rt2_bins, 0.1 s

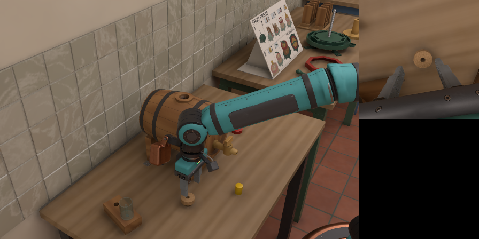R 567 338 74, 2 0 -100, -7 100 -1, 61. Camera 56 1030 898, 52 -65 -56, -78 -62 -1

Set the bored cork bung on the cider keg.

0 128 129 127 128 128 128 115
